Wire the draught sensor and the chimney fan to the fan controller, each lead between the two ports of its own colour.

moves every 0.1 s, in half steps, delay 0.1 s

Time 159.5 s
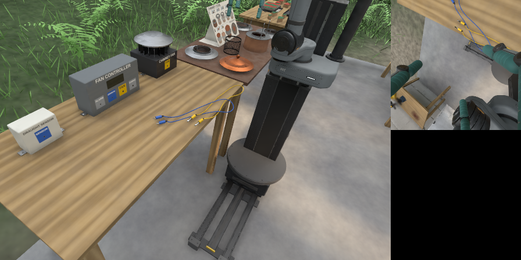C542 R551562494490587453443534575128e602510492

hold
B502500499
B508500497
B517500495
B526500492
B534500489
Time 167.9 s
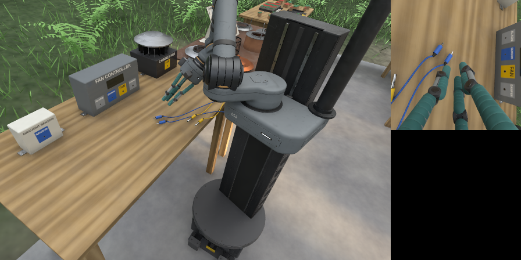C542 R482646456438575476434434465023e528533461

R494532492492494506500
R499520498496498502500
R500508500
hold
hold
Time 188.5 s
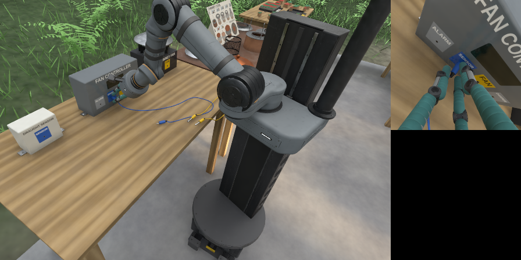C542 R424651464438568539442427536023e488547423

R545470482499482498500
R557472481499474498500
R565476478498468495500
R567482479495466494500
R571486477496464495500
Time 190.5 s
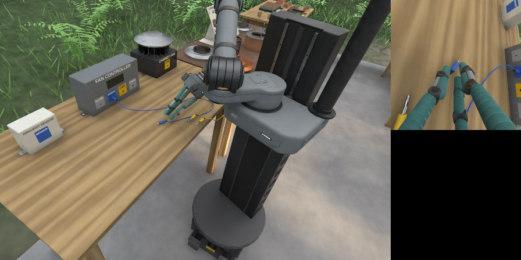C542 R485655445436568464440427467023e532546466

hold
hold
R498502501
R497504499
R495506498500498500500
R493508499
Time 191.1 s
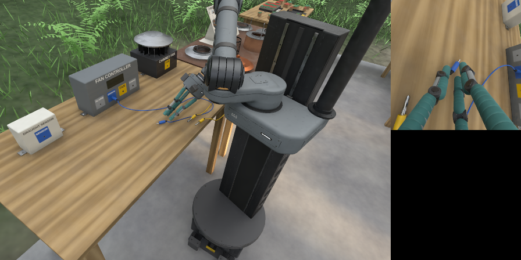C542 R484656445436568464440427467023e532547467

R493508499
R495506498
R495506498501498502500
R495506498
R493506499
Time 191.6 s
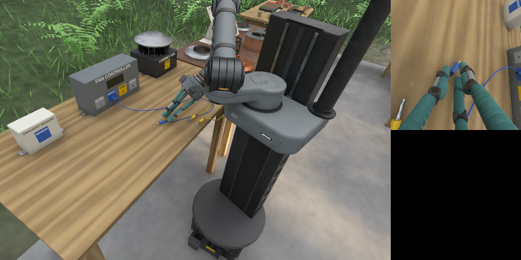C542 R483658445436568463441427466023e530549467

R493508499500498500500
R495508498
R495508498
R495508498
R495508498
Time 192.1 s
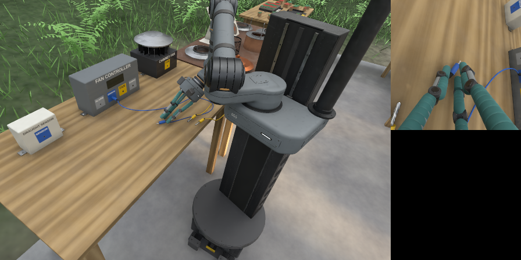C542 R481660444437568463442427465023e528551468

R496506500
R496508500
R495508498
R500500500
hold
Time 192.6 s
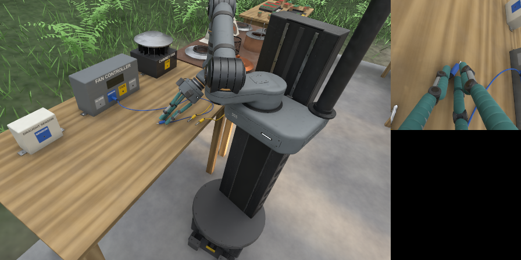C542 R480661444437568463442426465023e527553468

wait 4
R500502500
hold
R500502500
R500502500502500499477
R500504500
hold
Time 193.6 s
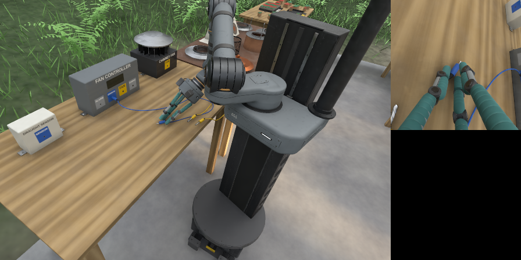C542 R480661444437568463442427465023e527552468

hold
R498502501
hold
hold
hold
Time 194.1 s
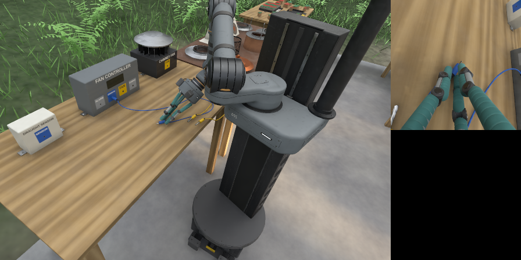C542 R480662444437568463442427465016e527553468

hold
hold
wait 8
R497498499
R497494499
R493480494500502500500
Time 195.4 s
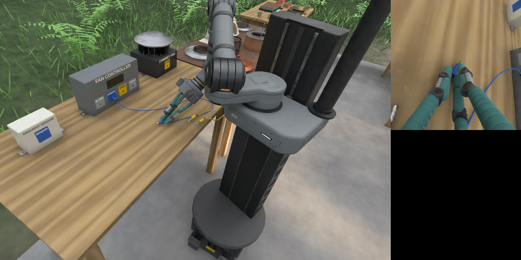C542 R480661444437568463441427465015e527552468

R489468490500504500500
R475458478499510498500
R458454466499516498500
R443458455501522497500e463452412
R432464447503526497500e457460385
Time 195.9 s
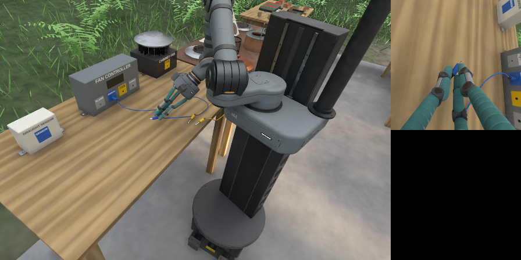C542 R473651438435570470437428471015e523542459

R426472441503528497500e455464371
R421480441502530495500e457474366
R419488442502530495500e461482369
R417492443502530495500
R417496443503532497500
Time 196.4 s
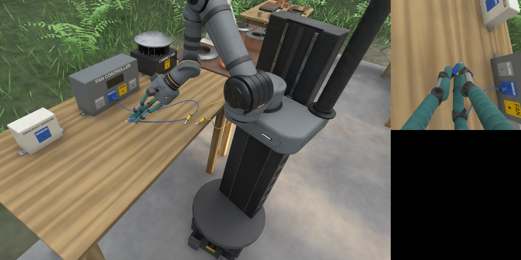C542 R451646422434574488427433488015e510534425

R415498442501532497500
R413500443502530499500
R411502443502530504500
R412506445502530505500
R412508445503530507500
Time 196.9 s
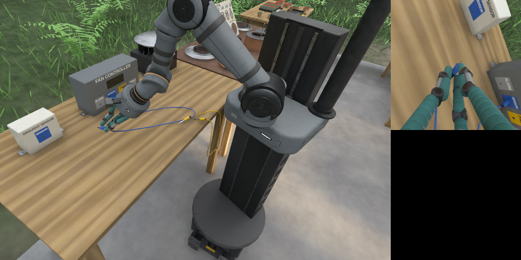C542 R428646406434575508426433509015e501536396

R408510447502530510500
R407512449502530510500
R407514458503530507500
R408516467503528507500
R418518478502524505500
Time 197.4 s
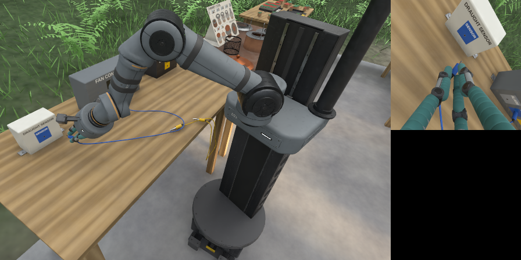C542 R403648392434570529436428528015e487547376

R429514488502518504500
R446512496501510502500
R461510502498504501500
R476504504498502501500
R488502503
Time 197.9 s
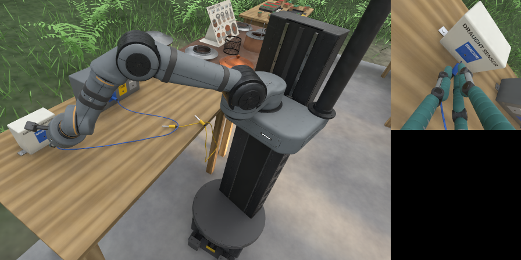C542 R388652390437569537441427535015e474558372

hold
R498500501
hold
hold
hold
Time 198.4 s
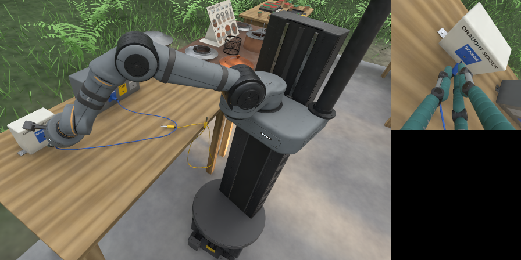C542 R387652391437568537441427535015e473559372

hold
hold
hold
hold
hold
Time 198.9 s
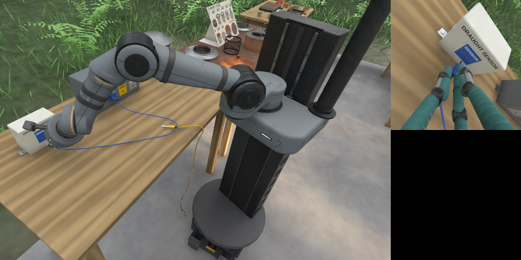C542 R387652391437568537441427535015e473559372

hold
hold
hold
R495498502
R491496504501500502500
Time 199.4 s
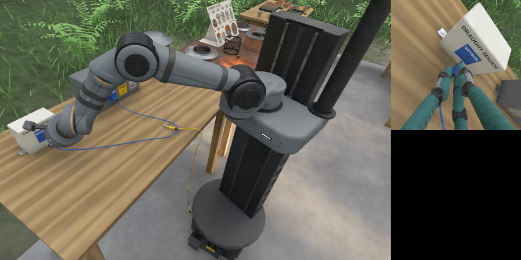C542 R387652391437568537441427535015e473559372

R491498504
R491498504
R491498504
R490500507
R490500507
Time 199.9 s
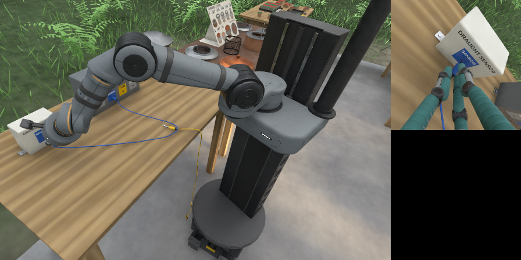C542 R384651392437568537442426534015e472560373

R492500506
R491500504
R490498507501500502500
R486498508502500504500
R486498508
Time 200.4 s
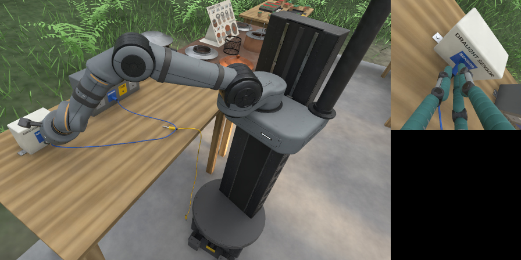C542 R382652393437568537442427535015e470561374

R484496509502500504500
R481496511
R481496511502500505500
R481494511
R477494512
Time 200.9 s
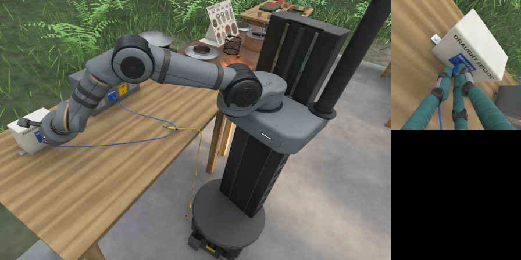C542 R381652394436567538442426534016e469562375

R472494517
R469494518
R465496520
R496504502500500500500
hold
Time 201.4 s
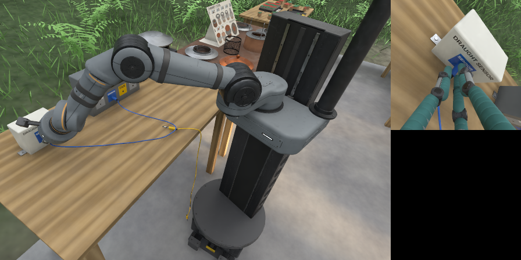C542 R380652394437568538441427534016e468562376

R498506501
hold
hold
hold
hold
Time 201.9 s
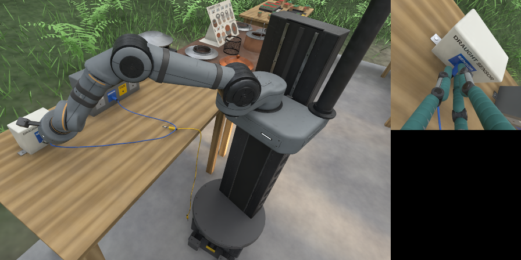C542 R380652394437568538441427534015e469562375

hold
hold
hold
hold
hold
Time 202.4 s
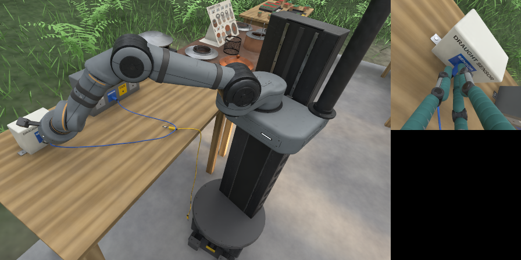C542 R380652394437568538442427534015e469562375

hold
hold
hold
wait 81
R501502497
R505502496500500500510
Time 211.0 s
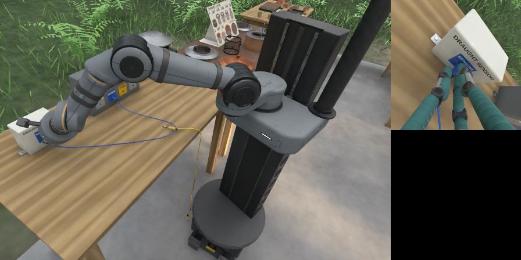C542 R380652394437568538442427534015e469562375

R505502496500500500507
hold
hold
hold
R502498499
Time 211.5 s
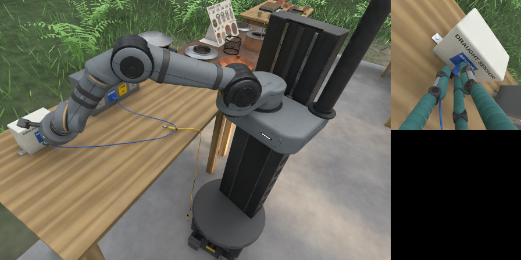C542 R381652393437568538442427534023e469562375

R507494497
R518484492
R529472487499500498500
R545462484
R560456482498500496500
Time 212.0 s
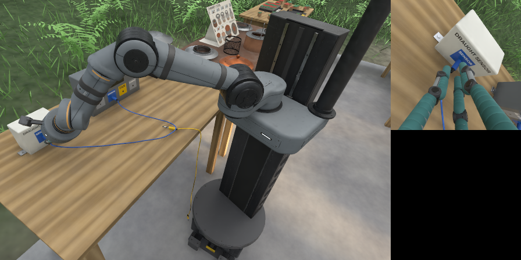C542 R386648391437568537441427535023e472557373

R571452483498498495500
R579454486497500493500
R585456488498500495500
R587460489
R591466492
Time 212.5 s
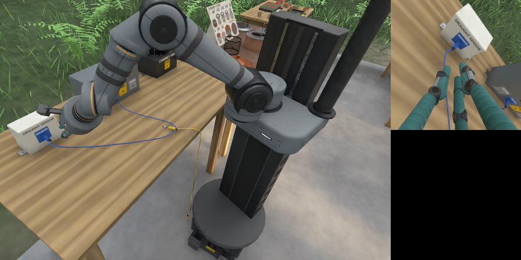C542 R407635387439571534438430535023e487539371

R592472496503500501500
R592480500503500503500
R589490502504500505500
R570508506
R550522508503500501500
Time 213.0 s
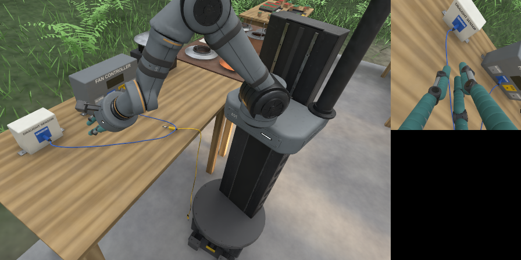C542 R431629386436569534440427533023e506528368

R526522508
R509514505
R503506501
hold
hold
hold
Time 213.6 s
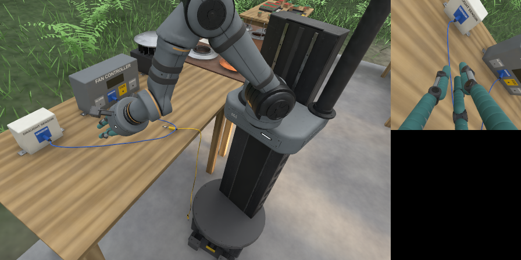C542 R436633387436568535440427533023e508529367

B498499501
B491497505
B481495509
B471492513
B462489517
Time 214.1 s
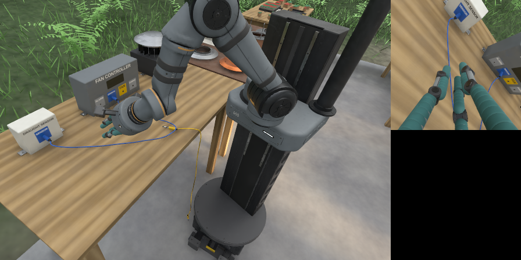C542 R440633389436569534439427532023e511529370

B454488521
B448488524
B443487526
B438487528
B435488530
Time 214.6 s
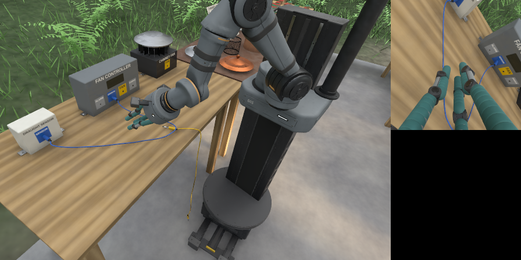C542 R459633402433568528437427526023e530529387

B435489530
B435491529
B438493527
B443495526
B449497523
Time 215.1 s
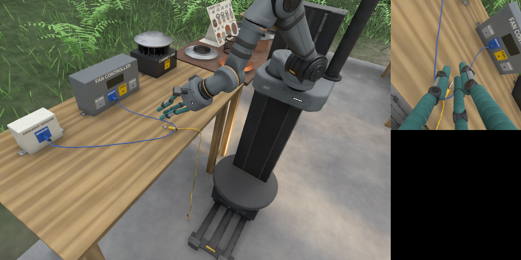C542 R484633419430568521434427519023e556529412

B455498520
B464499516
B473499512
B483499508
B493500504
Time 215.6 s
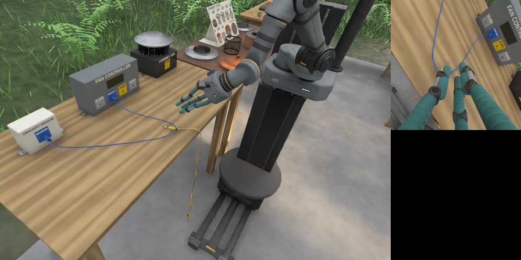C542 R499633428429568516433427515023e573529428

hold
hold
hold
hold
hold
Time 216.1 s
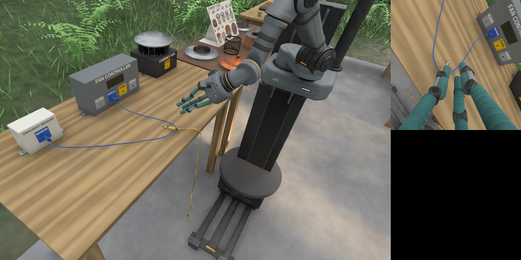C542 R500633428429568516433427514023e575529429

hold
hold
R498506500
R498516500
R494532503
R492546503500498500500
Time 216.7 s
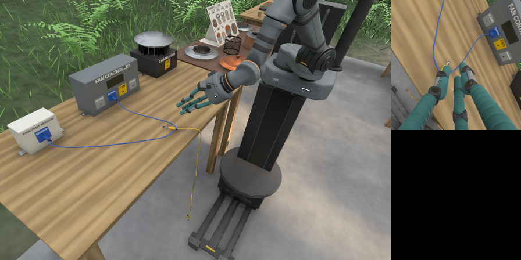C542 R500635428429569516433427514023e574531429

R490554503
R490556503498498500500
R490556503498496500500
R492550503
R494536503
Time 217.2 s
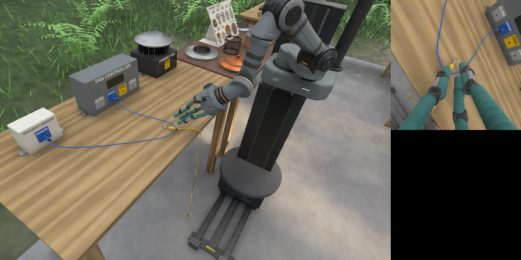C542 R497649429429569514433427513023e565542427

R498520502
R500508500
hold
hold
hold
R496500503
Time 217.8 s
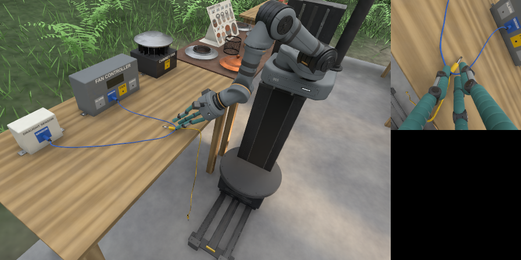C542 R496655429428569514433427513023e563547426

R492502503
R490504503500500502500
R490504503
R492504503
R492504503
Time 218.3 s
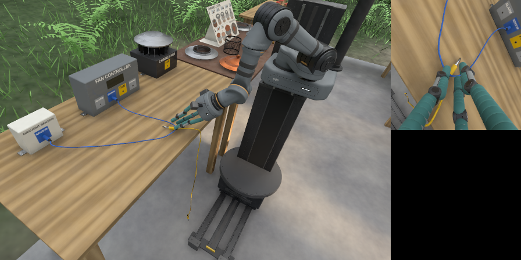C542 R494655430428568514433427513023e561548427

R490504503
R490502503
R492502503502498500500
R492504503
R490504503
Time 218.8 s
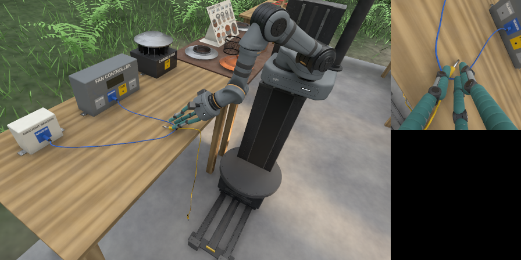C542 R492656431428568514433427512023e559549428

R492504503
R494504501
R494506501
R496506501
R496506501
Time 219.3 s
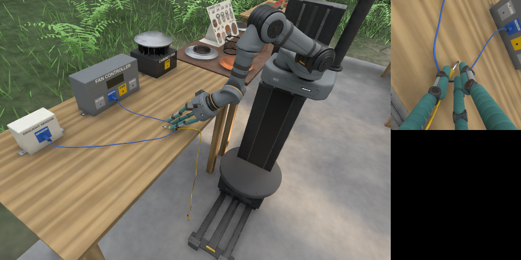C542 R490658432428568514433427512023e558551428

R496506501
R496508501
R496508501
R496508501
R496506501
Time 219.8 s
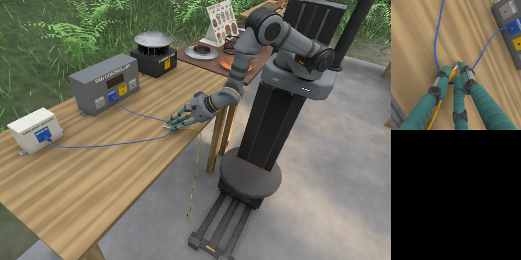C542 R489660432428568514433427512023e556552428

R496506501
R494508501
R494510501
R496508501
R500500500
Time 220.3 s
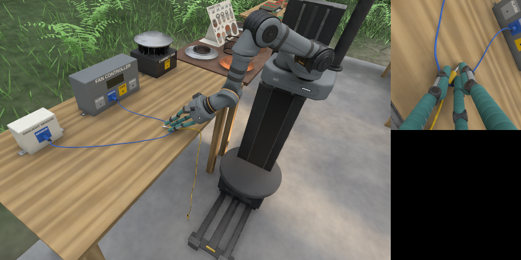C542 R488661432428568514433426512022e555554428

hold
hold
hold
hold
hold
R504500499
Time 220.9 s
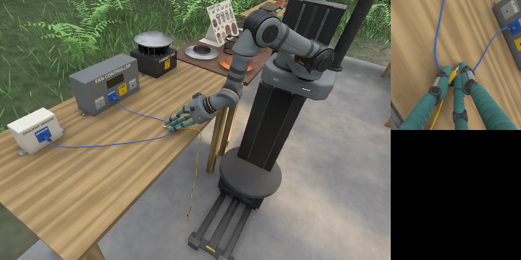C542 R488661432428568514433427512022e555554428

R508500499
R512500498
R512500498
R506502499
R502504500500500500478
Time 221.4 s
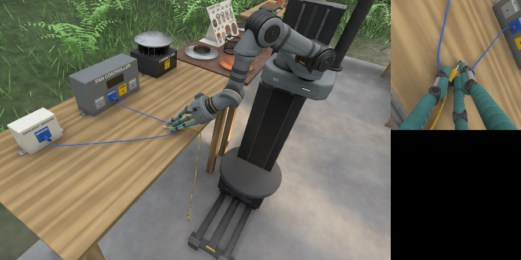C542 R490661432428568514433427512023e556554428

hold
R500506502
hold
hold
hold
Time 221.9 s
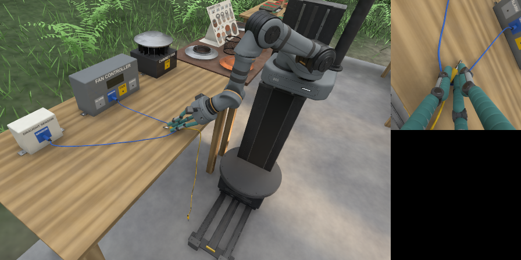C542 R490662431428568513433426512016e556554427

hold
hold
hold
hold
hold
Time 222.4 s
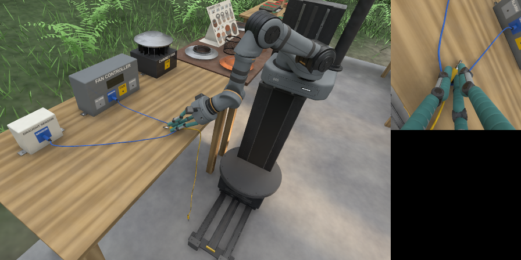C542 R490662431428568513433426512016e556554427

hold
hold
hold
hold
hold
